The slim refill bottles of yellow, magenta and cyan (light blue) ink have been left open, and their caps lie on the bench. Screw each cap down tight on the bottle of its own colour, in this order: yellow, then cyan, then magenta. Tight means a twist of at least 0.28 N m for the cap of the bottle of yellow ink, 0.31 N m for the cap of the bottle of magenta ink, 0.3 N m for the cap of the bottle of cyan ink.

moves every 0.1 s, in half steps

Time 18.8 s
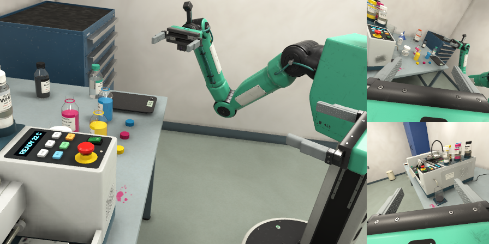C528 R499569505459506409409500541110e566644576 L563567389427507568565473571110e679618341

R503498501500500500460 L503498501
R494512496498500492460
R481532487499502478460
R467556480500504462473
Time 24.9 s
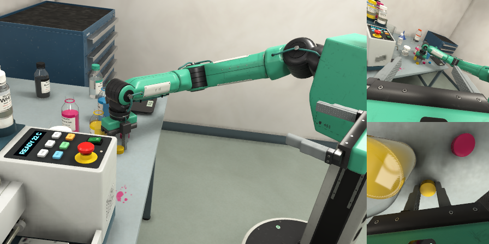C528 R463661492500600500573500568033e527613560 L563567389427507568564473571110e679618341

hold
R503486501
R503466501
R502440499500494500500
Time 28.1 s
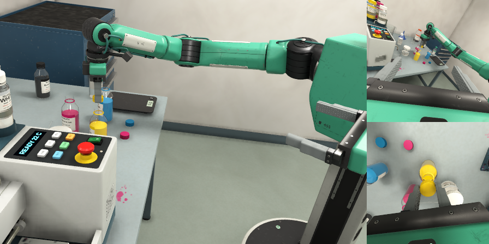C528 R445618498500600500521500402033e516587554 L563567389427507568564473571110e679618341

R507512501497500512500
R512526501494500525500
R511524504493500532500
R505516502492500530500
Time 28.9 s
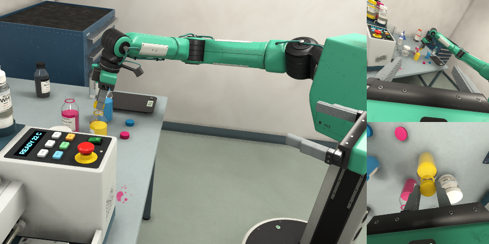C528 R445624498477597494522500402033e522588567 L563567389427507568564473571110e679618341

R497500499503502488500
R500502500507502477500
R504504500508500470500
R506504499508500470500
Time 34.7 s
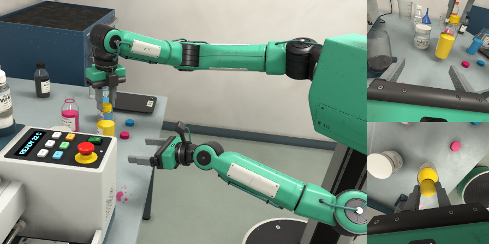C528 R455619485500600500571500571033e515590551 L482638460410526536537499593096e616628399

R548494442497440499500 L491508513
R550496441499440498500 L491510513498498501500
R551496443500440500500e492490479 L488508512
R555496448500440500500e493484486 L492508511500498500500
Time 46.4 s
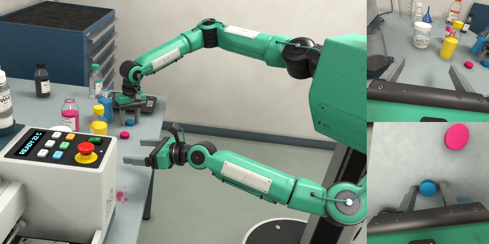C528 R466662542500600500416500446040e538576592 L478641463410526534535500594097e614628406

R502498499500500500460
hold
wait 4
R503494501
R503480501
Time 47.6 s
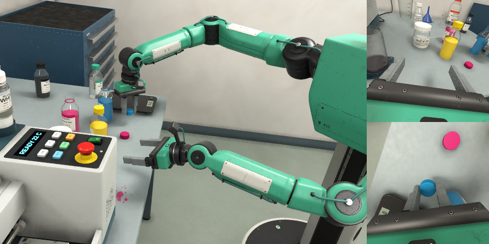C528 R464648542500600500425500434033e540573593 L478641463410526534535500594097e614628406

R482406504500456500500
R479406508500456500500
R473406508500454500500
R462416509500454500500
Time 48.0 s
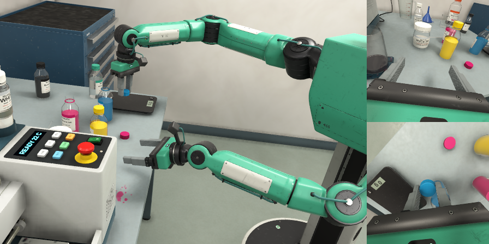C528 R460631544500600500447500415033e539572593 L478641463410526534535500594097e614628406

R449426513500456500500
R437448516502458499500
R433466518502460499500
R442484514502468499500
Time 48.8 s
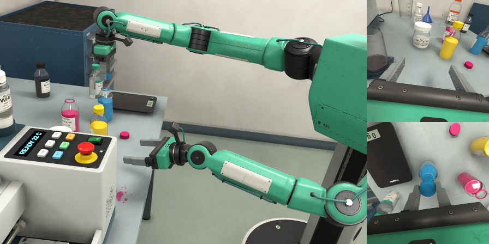C528 R440618549500600500487500401033e527580578 L478641463410526534535500594097e614628406

hold
hold
R504514500502500514500
R508528498504500527500
R511526499505500533500
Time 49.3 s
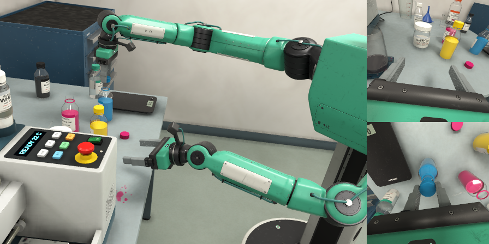C528 R441622548491600502486501401033e531579584 L478641463410526534535500594097e614628406

R506516499504500531500
R502508499500500520500 L502498499
R500504500
R496502502
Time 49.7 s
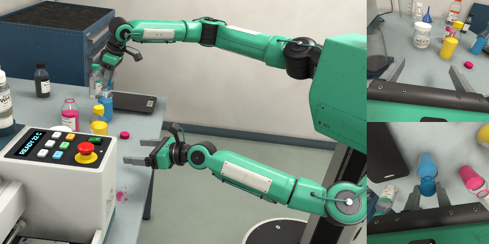C528 R441625548476597503486500401033e537575590 L478641463410526534535500594097e613628406

R496500500501500497500
R497498499499500487500
R500500500497500475500
R504504498496500469500
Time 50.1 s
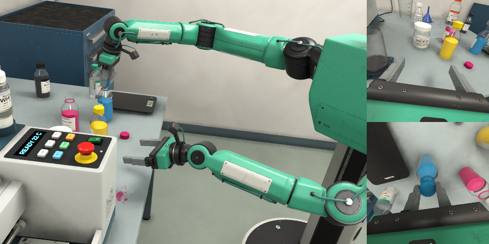C528 R440625548485599502486500401033e533578586 L478641464410526534535500594097e613628406

R506506499497500470500
R506502499498500481500
hold
hold
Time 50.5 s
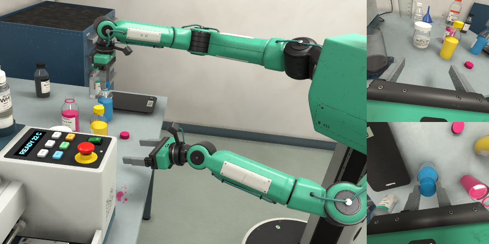C528 R440626548500600500486500401033e528582579 L478641464410526534535500594097e614628406

hold
R503506501500516500500
R503516501500536500500
R504512500501568502500
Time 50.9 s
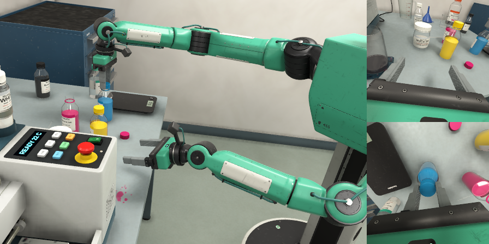C528 R440627548500600500474500403033e528582579 L478641463410526534535500594097e614628406

R504508500501596502500
R502508499500612500500
R502508499500612500500
R502508499500614500500
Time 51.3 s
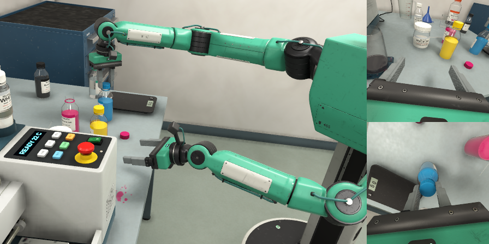C528 R441628548500600500415500447033e528582579 L478641464410526534535500594097e613628406

R502508499501614502500e496502495
R502508499501612502500e496498497
R502508499501614502500
R500508500501614502500
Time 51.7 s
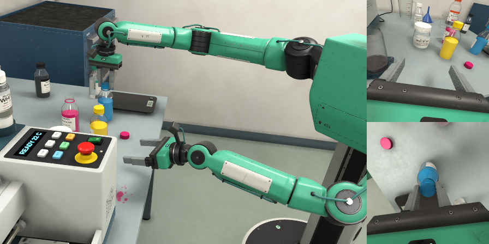C528 R441628548500600500404500527033e528582579 L478641463410526534535500594097e613628406

R499506498503612501500
R500506500503614501500
R500506500501614502500
R503506501502614504500
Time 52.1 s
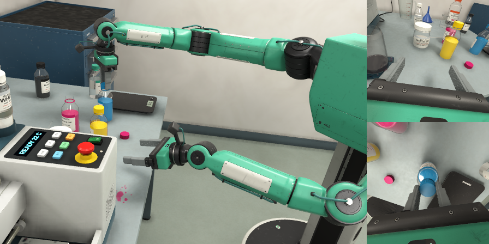C528 R441628548501600499455501589033e528582579 L478641463410526534535500594097e613628406

R502506499504614503500
R500506500503614501500
R501506502503612501500
R501506502503614501500
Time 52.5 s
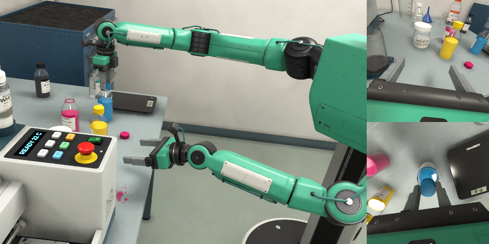C528 R441628548500600499535501594033e528583579 L478641463410526534535500594097e613628406

R501506502503614501500
R503504501503614501500
R503504501503612501500
R503504501503614501500
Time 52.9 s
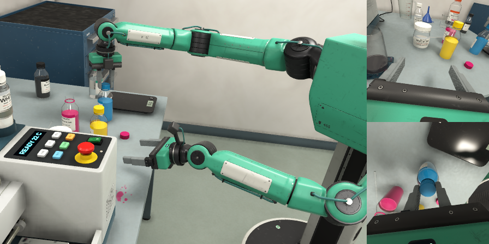C528 R441628548500600499593501538033e528583579 L478641464410526534535500594097e613628406

R503504501503606501500
R504504503502568499500
R504504503502526499500
R504504503
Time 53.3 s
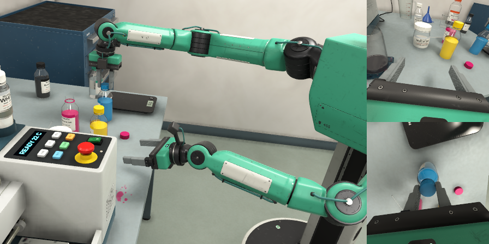C528 R440628548499600499599501488033e528583579 L478641463410526534535500594097e613628406

hold
R504500503
R505478502
R507454497502496499500
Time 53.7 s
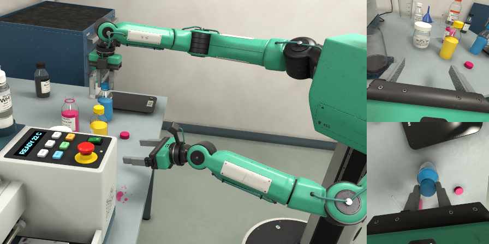C528 R441627548500600500599500488033e528583579 L478641464410526534535500594097e613628406

R522448472500480500500
R539460446500460500500
R550476428500448500500
R556488416500442500500
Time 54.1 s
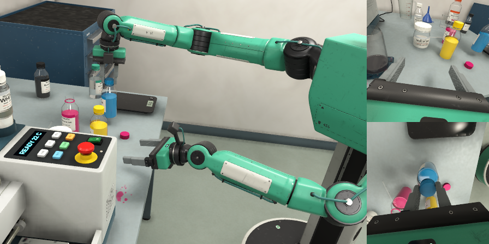C528 R447619539500600501599500513033e529582580 L478641463410526534535500594097e614628406

R560496410499440498500
R561496408497440499500
R554496404497440499500e486506480
R545496404499442498500e480514467
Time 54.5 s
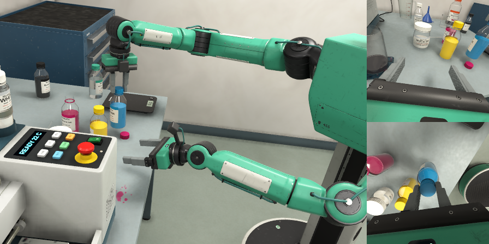C528 R459620519500600500584500554033e528583579 L478641464410526534535500594097e614628406

R537496399500440500500
R529496396500440500500
R522496392500440500500
R517496395500442500500
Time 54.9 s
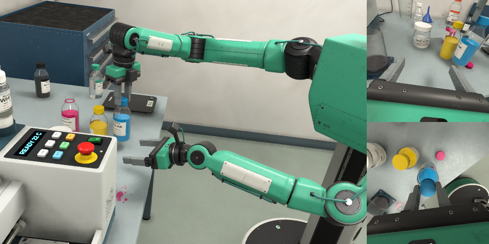C528 R465619497500600500553500585033e521588567 L478641463410526534535500594097e614628406

R517496395497442499500
R518496397498442501500
R529496398500440500500e476498430
R541496404500442500500e478492435
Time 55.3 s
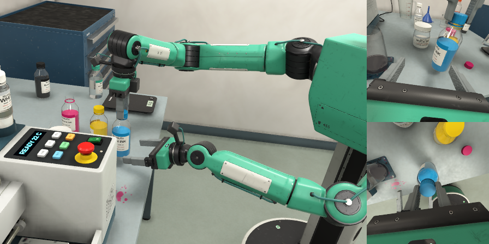C528 R469620475500600500511500599033e515590551 L478641463410526534535500594097e614628406

R553494424498448501500e486494456
R560496445498454501500e492488477
R555494466500470500500e496486491
R545494479500486500500
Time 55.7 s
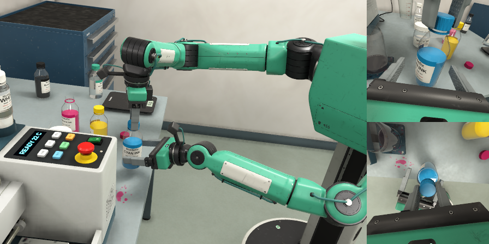C528 R480619462500600500478500598033e513588545 L478641463410526534535500594097e614628406

R526496490
R510498498
hold
R503496501
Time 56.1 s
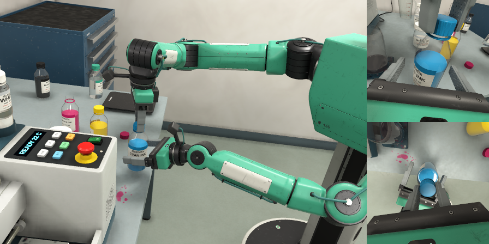C528 R483620461500600500477500597033e513588545 L478641463410526534535500594097e614628406

R503494501500500500500
L504496500501500502460
L504496500501500502460
L504498500500500500460
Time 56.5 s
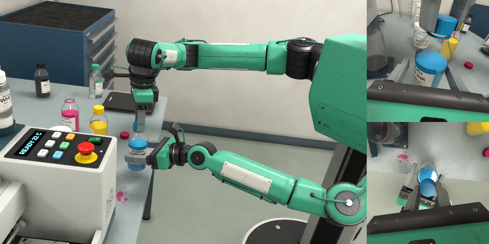C528 R483619461500600500477500597033e513588545 L478641463410526534535500594067e614629406

L503498501500500500460
L502498499500500500490
L502498499500500500490
R504496500 L504496498500500500490
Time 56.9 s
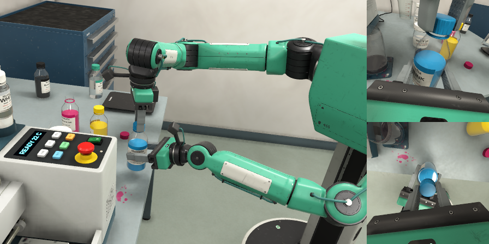C528 R482619461500600499477500597033e513588545 L478641464410526534535500594056e614629406

hold
hold
hold
R503498501502506499500 L502498499
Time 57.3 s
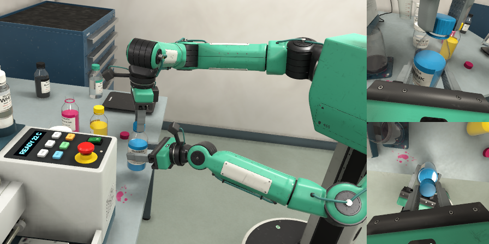C528 R483619461500600499477501597033e513588545 L478641464410526534535500594056e614629406

R503498501502542499500
R504496500500580500500
R504496500500604500500
R503496501502612499500
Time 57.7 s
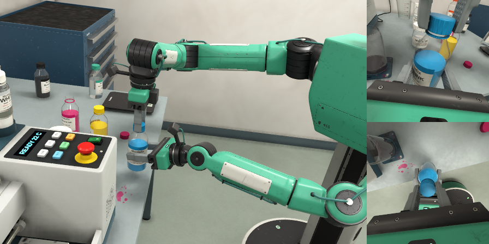C528 R483620461500600499524501597033e514589545 L478641464410525536537500593056e613628405

R503496501503614501500e497494495
R504496503501608502500e498482505 L502496499502496499490
R504496503501572502500 L501496497500496500490
R504496503 L502496495502496499490
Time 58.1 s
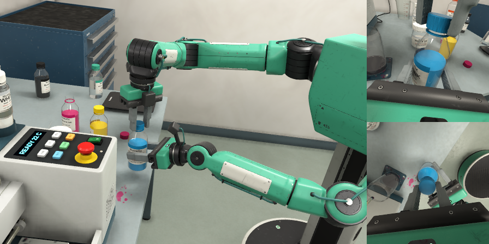C528 R483619461500600500580500560034e513587545 L478641464410526536537501593055e613628405

R504496503500508500500
L502496495504496498500
hold
hold
